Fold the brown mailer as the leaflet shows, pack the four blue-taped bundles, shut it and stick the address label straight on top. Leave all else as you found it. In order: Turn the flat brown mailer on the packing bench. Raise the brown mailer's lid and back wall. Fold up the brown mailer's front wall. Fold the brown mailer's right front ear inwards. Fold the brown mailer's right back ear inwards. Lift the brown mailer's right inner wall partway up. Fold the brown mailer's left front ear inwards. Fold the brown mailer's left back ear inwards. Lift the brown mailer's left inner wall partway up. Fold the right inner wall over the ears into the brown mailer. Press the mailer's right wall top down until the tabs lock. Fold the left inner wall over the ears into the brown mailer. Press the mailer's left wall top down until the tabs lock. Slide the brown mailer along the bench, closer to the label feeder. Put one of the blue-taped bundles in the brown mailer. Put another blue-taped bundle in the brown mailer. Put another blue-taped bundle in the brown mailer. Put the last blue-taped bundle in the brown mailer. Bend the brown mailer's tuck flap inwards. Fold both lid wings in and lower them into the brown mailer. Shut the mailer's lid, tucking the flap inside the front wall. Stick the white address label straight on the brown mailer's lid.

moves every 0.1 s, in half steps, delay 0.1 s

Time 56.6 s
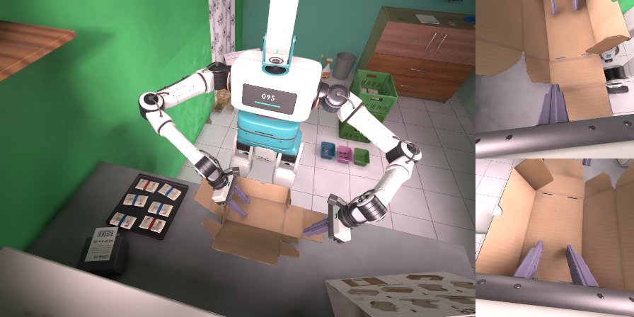C549 R512716371555582486476500403050e423634428 L564710338452587512525501597000e641657386

L457510428507500501500
L448512469505500507500
L444514509505500509500
L467512538
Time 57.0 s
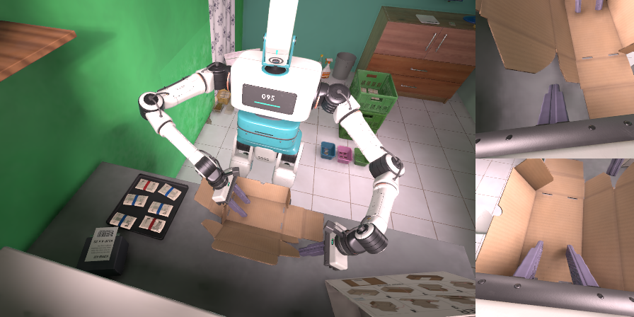C549 R512716371555582486476500403050e423634428 L555712327450585517526495597000e628660379

L495508555497500500500
L513496561492498497500
L515486565491498495500
L504478562488496499500
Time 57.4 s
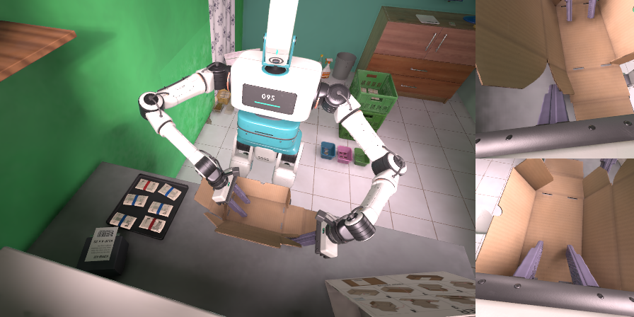C549 R512716371555582486476500403050e423634428 L554712339450586514525498597000e640660386

L488476557486496504500
L467478548484496513500e543484529
L450482534485496522500
L441490517493498525500
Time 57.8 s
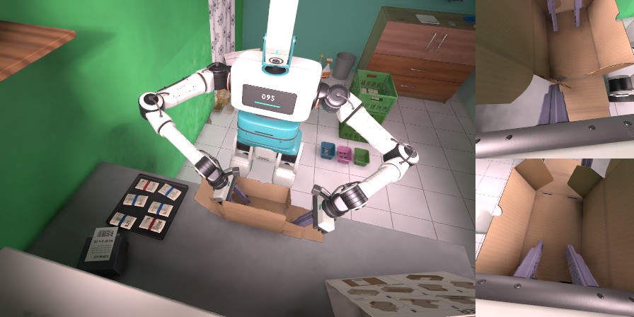C549 R512716371555582486476500403050e423635428 L550707351445584502520512597000e649657393

L436500500498500522500
L437514483500502513500
L444520474
L465516480500500500500
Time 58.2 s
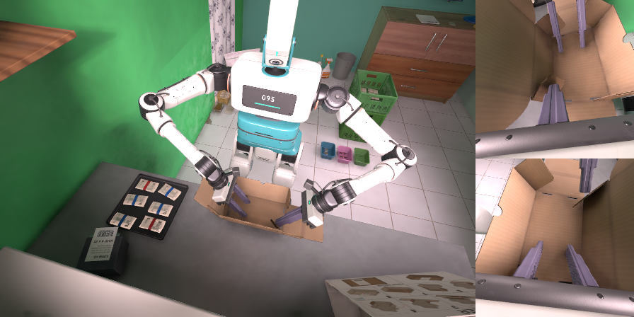C549 R512716371555582486476500403050e423635428 L536708350435576500519516597000e642663389

L494504495501500498500
L524486524507502495500
L548474548509502492500
L569478552506502489500
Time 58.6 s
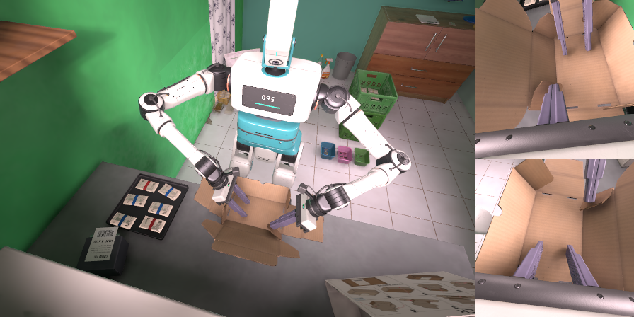C549 R512716371555582486476500403050e423635428 L537707352437578503520513597000e645660391

L585490544502502484540
L594502523500502474540
L596512502499500463540
L598516486499500456540
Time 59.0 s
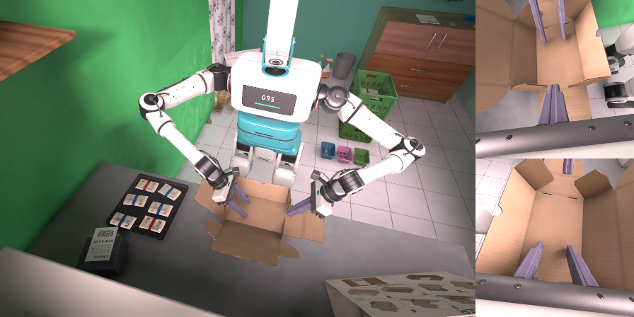C549 R512716371555582486476500403050e423635428 L556705360450586503522509597008e654652397

L599518479500500452540
L595520476500500452540
L587524477499500453540
L559536483497502462540
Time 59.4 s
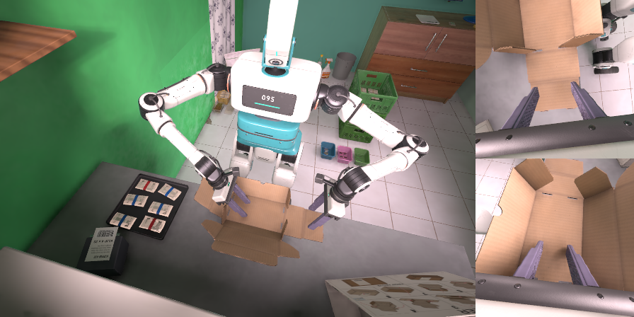C549 R512716371555582486476500403050e423635428 L577709356482598502524502597090e652651394

L529546490495500471528
L511532496497500485500
L501512498499500494500
hold
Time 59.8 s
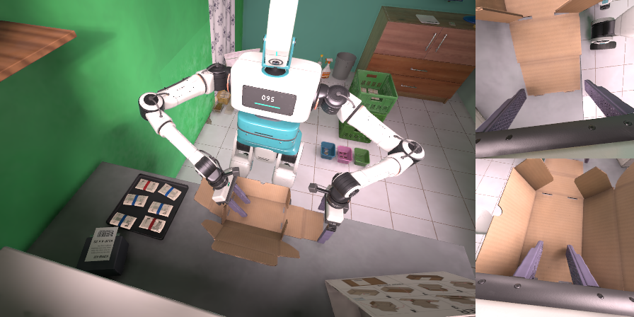C549 R512716371555582486476500403050e423635428 L583716354500600500524500597127e649653391

hold
L501500498
hold
L500504497
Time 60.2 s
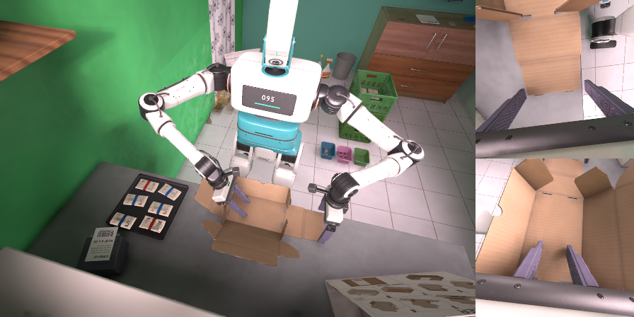C549 R512716371555582486476500403050e423635428 L583716354500600500524500597127e649653391

L499512494500502500500
L498516496
L498514496
L500510497
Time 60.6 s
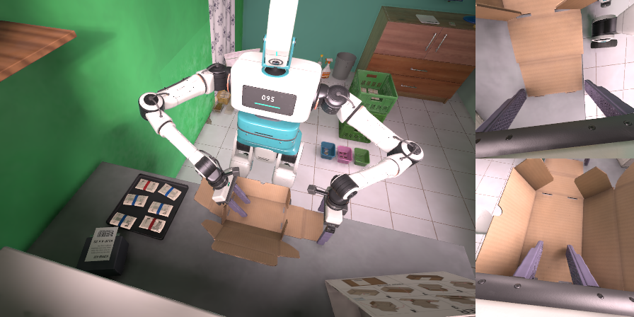C549 R512716371555582486476500403050e423635428 L583718354500600500525500597127e648654391

hold
L500502500
L500500500500500500492
hold
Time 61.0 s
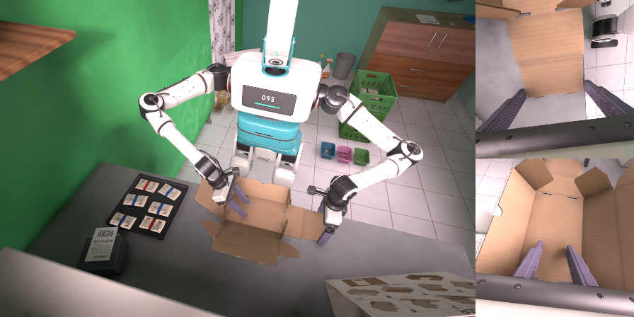C549 R512716371555582486476500403050e423635428 L583718354500600500525500597127e648654391

hold
hold
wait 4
L498500499
L497484500
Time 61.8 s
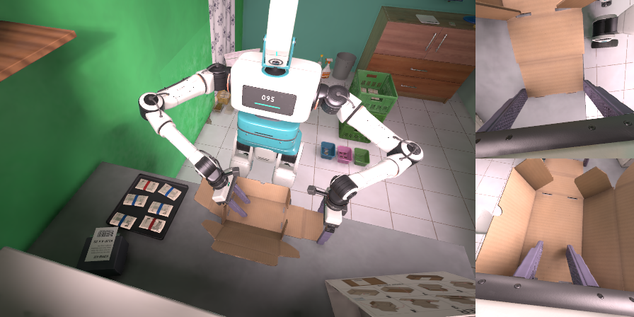C549 R512716371555582486476500403050e423635428 L583718354500600499525501597122e648654391

L494464501501500498500
L485446503499500492500
L473432505498500486500e461484459
L460426509498500483500e444468445
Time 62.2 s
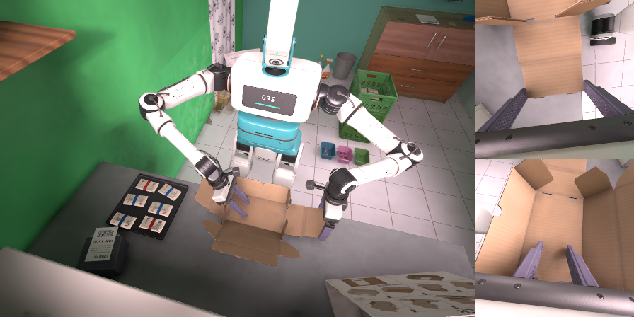C549 R512716371555582486476500403050e423635428 L581707355507600498525500597122e644652386

L451428510496500479500e433450439
L442436512495502478500e419438438
L437444512493500477500e405430443
L450462509495500481500e424444460
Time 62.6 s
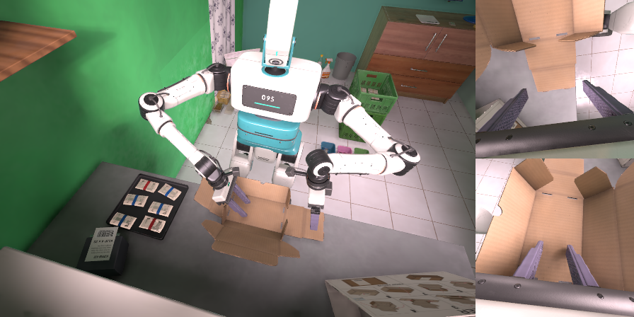C549 R512716371555582486476500403050e423635428 L569692358524597493525500597119e626639373

L476484504e464474484
Le494494498
hold
hold
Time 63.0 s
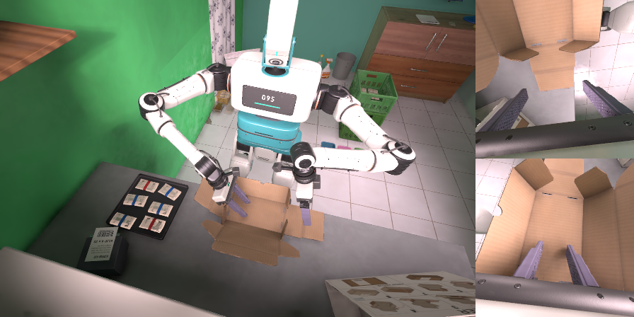C549 R512716371555582486476500403050e423635428 L566690358528596493525500597119e622635371

R498502499500500500500 L500502497500500500500
hold
R501502498 L500500500
hold
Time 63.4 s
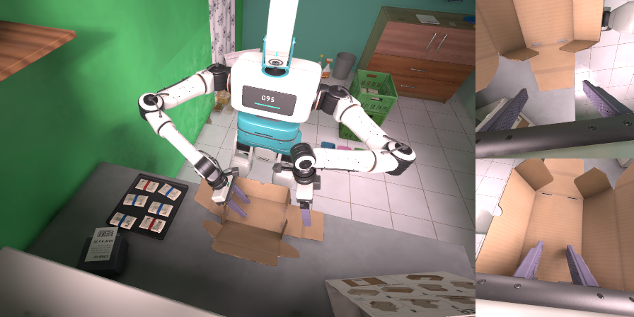C549 R512716371556582486476500403050e423635428 L566690358528596493525500597119e622635371

hold
R500514500 L522526495503500510508e540496517
R500524500 L543552488505500519500e583500537
R500526500e501510496 L554560484507500523500e593516550
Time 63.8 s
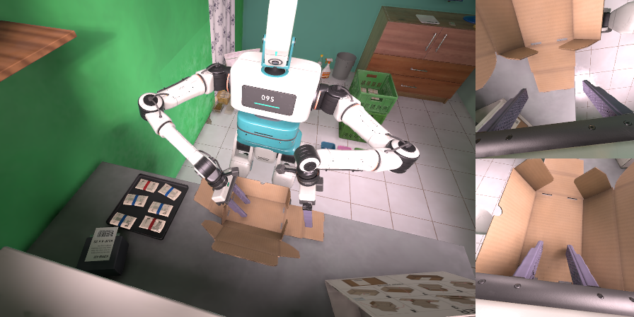C549 R512716371556582486476500403050e423635429 L570695357521598494525500597119e630635375

L551560484507500523500
L548558484507498523500
L545556485504498521500
L529548490503500512500
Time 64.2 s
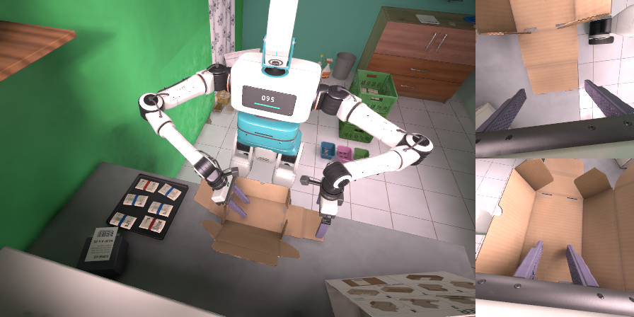C549 R512716371556581486476500403050e423635429 L581708354504600499524500597127e647640387

L509540495
L500536497
L498532499
L500520500
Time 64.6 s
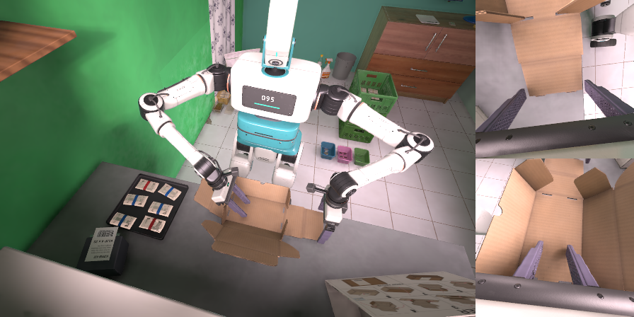C549 R512716371556581486476500403050e423636429 L583716354502600500525500597127e648642388

hold
hold
L500500497500500500492
hold
L500502497
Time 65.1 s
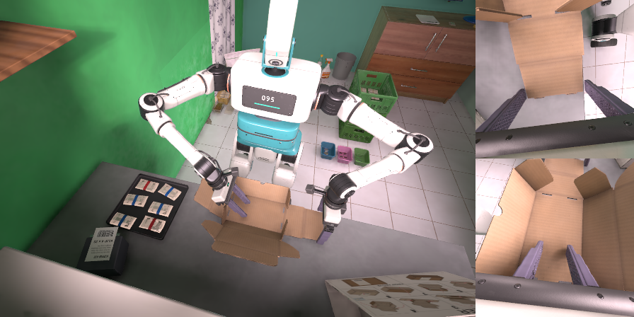C549 R512716371556581486476500403050e423636429 L583716354502600499525500597127e648643388

hold
hold
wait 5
L498496499
L490464500501500496500
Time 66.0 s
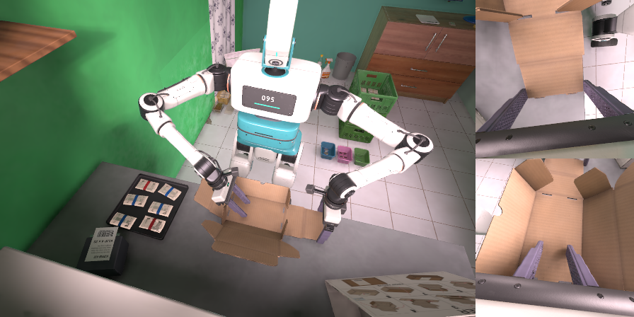C549 R512716371556581486476500403050e423636429 L583716354502600499525500597122e648642388

L479432504499500492500
L464420507497500485500
L461428507495500481500
L475460503497500488500
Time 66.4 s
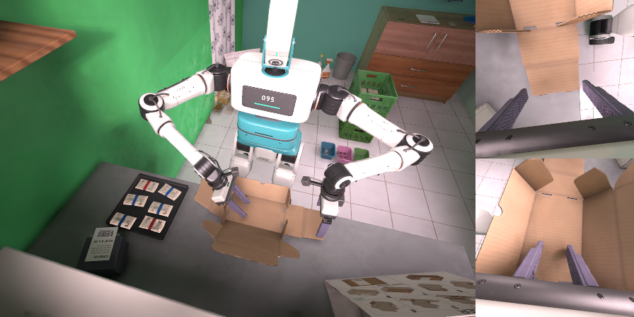C549 R512716371556581486476500403050e423636429 L577702355511599497525500597119e639638380

hold
hold
hold
R500502497500500500500 L500502497
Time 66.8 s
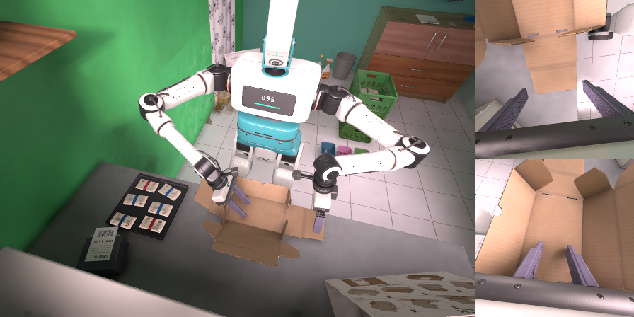C549 R512716371556581486476500403050e423636429 L575699356514599496525500597119e638638379

hold
hold
hold
hold
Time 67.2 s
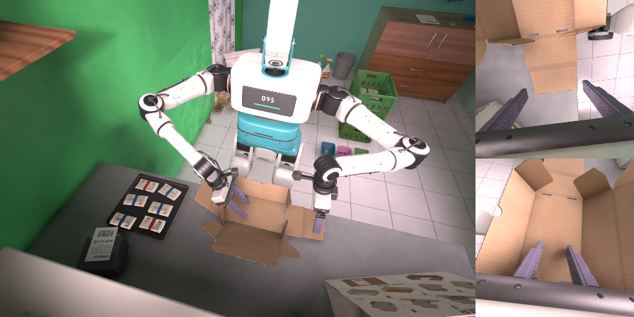C549 R512716370557581486476500403050e423636429 L575699356514599496525500597119e638638379

R499514502 L514518496501500506508
R499524502 L529536492503500512500
R499526502 L535542492503500515500
L529540490503500512500
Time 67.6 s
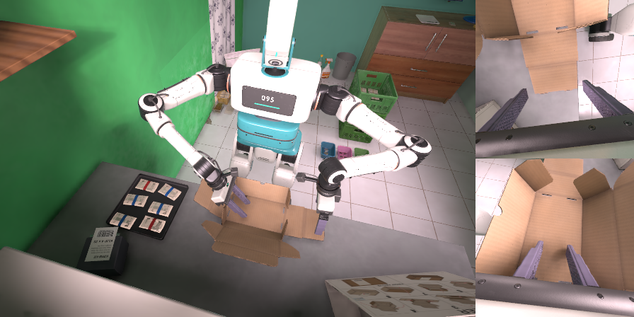C549 R512716370557581485476500403050e423636429 L579703355508600498525500597127e645640385

L516532492502500507500
L508526496502500504500
L502524497
L500524497
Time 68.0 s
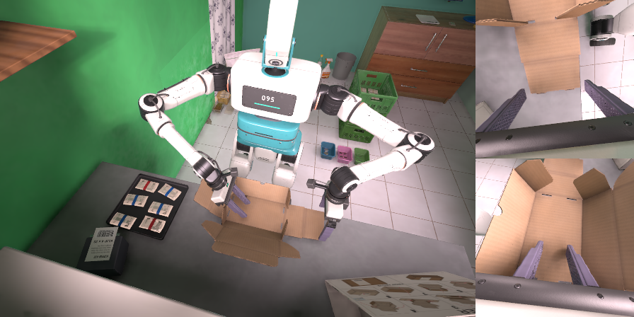C549 R512716370558581486476500403050e423636429 L583710354503600499525500597127e648642388

L498524499
L498522499
L500514497
L500506497
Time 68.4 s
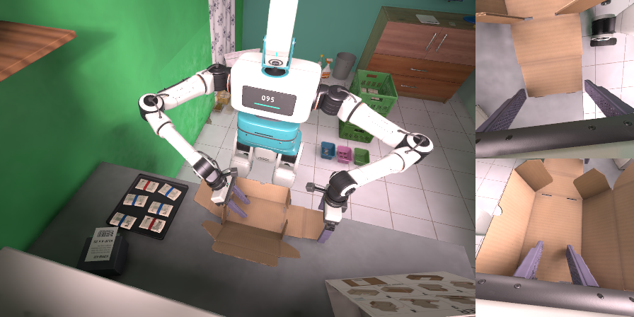C549 R512716370557581486476500403050e423636429 L583714354503600499525500597127e648643388

hold
L498502499500500500492
hold
hold
hold
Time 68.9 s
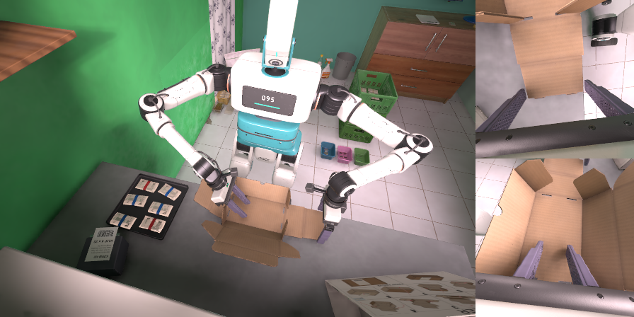C549 R512716370558581486476500403050e423636429 L582715354503600499525501597122e648643388

hold
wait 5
L500496497501500498500
L490466500499500494500
L476436504497500490500
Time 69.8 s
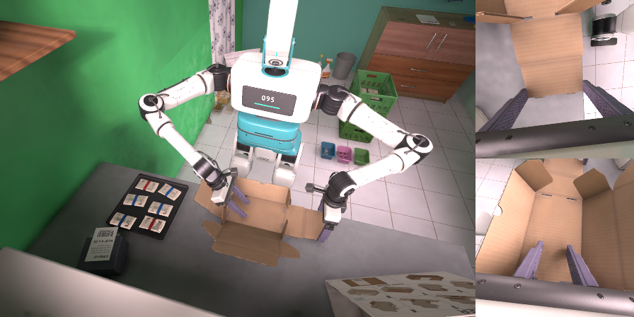C549 R512716370557581486476500403050e423636429 L582713354504600499524500597119e647642387

L464426507497500485500
L457430509496500479500
Re502506497 L447436509496500476500e415458443
L439444513494500475500e401430447
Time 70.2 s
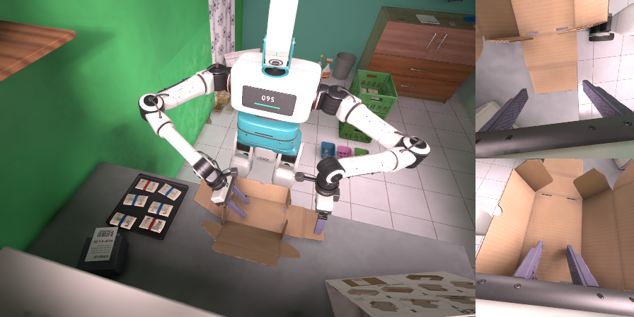C549 R512716370557581486476500403050e423637429 L574697356516599495525500597119e633636376

L432454515494500475500e390422456
L426462516494500475500e377418469
L421474516496500476500e368420483
L424484516496500479508e374430498
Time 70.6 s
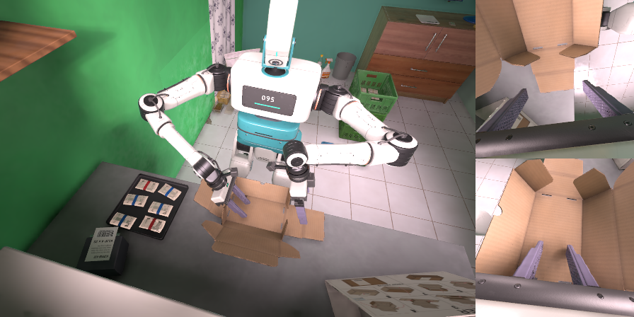C549 R512716370557581486476500403050e423637429 L558687360536593491525500597119e606618369

L451494510497502488500e422458505
hold
hold
L502502497500500503500
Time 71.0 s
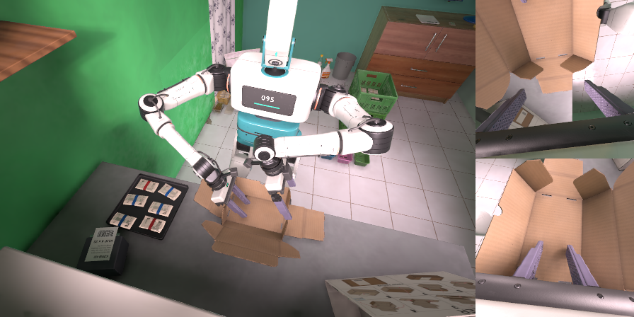C549 R512716370558581486476500403050e423637429 L550685362543589489525500597127e596613370

L504496495502500507500
L507488495504500514500e537480509
L505466497507500523500e558464517
L500452497509500530500
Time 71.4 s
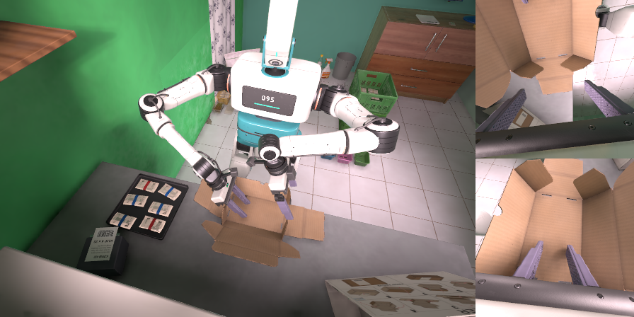C549 R512716370558581486476500403050e422637429 L551683362536593490525500597127e603609371

L497486495508500532500
L496534489508500529500
L494556488507500526500
L494558488507500526500
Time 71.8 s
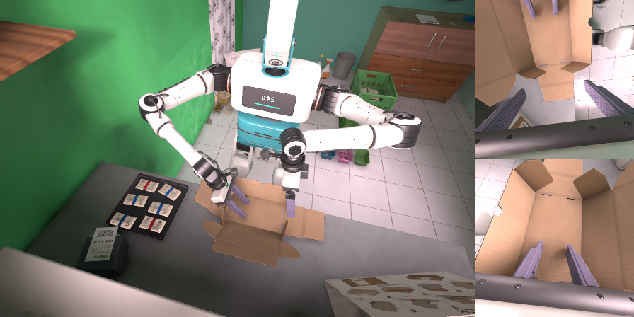C549 R512716370558581486476500403050e422637429 L550683361514599496525500597127e617614373

L494558488508500529500
L496554489507500526500
L496532492503500515500
L498510496
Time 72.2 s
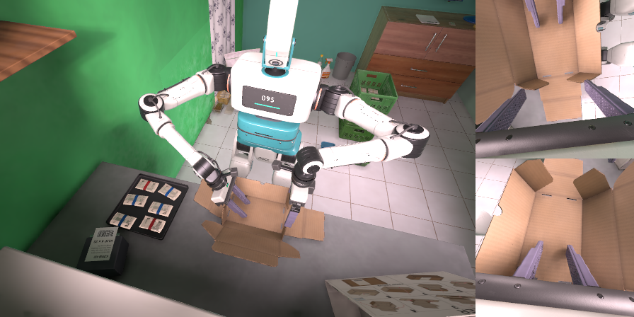C549 R512716370557581486476500403050e422637429 L550695359494600501525500597127e627622374

hold
hold
hold
L500502497
L499504494502500501500
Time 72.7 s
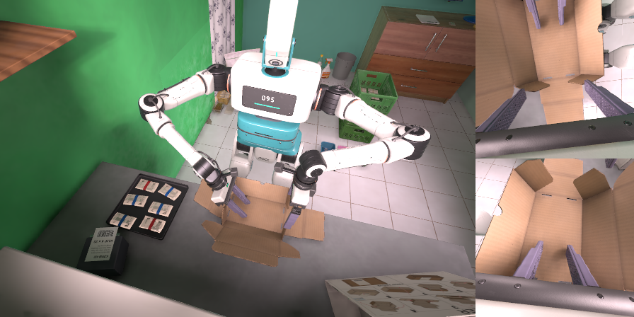C549 R512716370558581486476500403050e423637429 L549695359494600501525501597127e627622374

hold
hold
hold
L539512493500500497500
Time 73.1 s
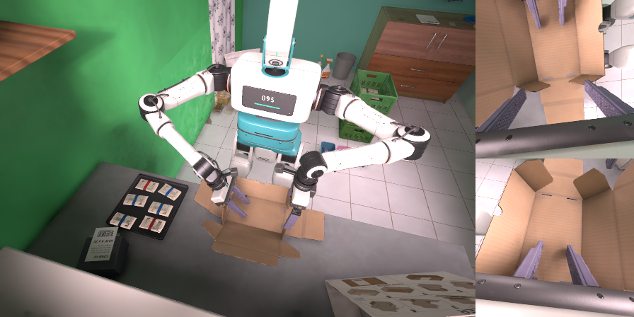C549 R512716370558581486476500403050e423637429 L549695358493600502525500597127e627623374

L577522487499500494500
L591526485499500494500
L591526485499500494500
L590528487499500494500
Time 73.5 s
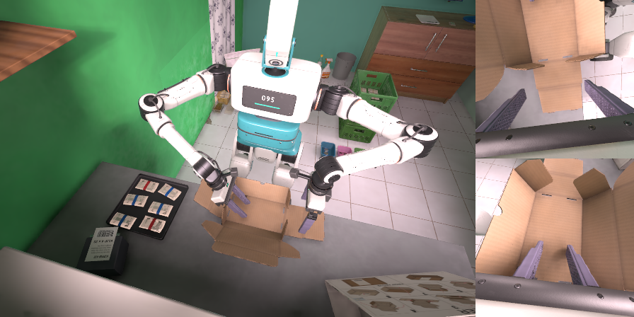C549 R512716370558581486476500403050e422637429 L568700356497600500525500597127e640626382

L581528488499498494500
L559534490
L537540491500500497500
L521544493500500497500
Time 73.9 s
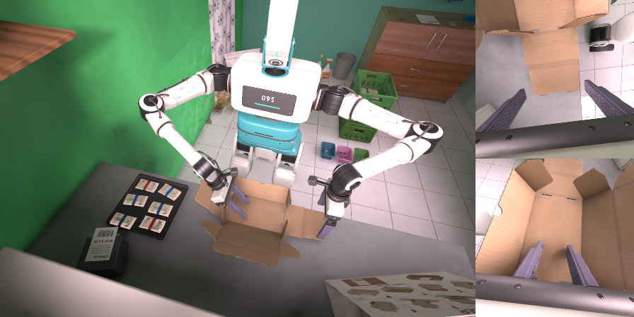C549 R512716370558581486476500403050e423637429 L581707354499600500524500597127e648630388

L508546496
L504548498
L502546497
L502528497
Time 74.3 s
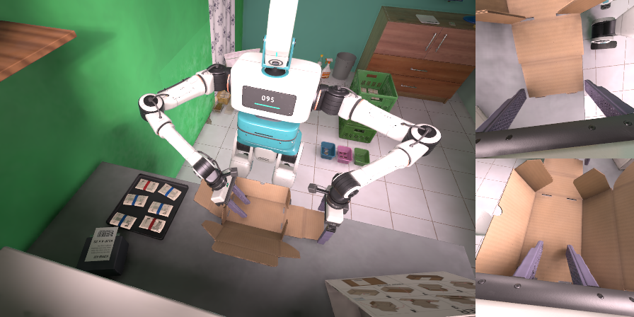C549 R512716370558581486476500403050e423637429 L583717353500600500524500597127e648633388

L500510497
hold
L498500499500500500491
hold
hold
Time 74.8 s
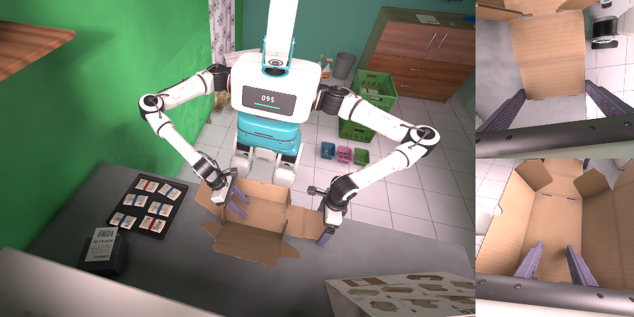C549 R512716370558581486476500403050e423637429 L583718353500600500524500597127e648634387

hold
L500502497
hold
R500526503 L500502497500500500496
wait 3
L491472498499500494500e486480489
L482444501497500488500
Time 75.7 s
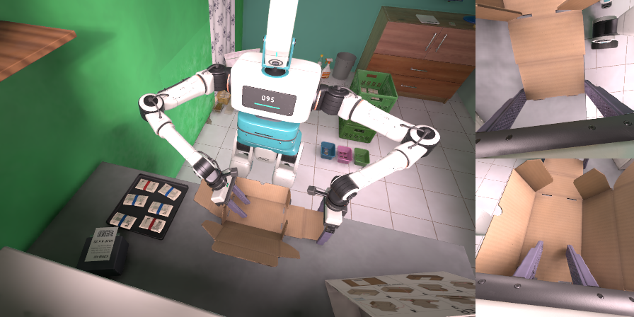C549 R512716370557581486476500403050e422637429 L583715353502600499525500597122e647632387

L471434505497500485500
L463438509497500485500
L456442511497500485500
L450446512496500482500
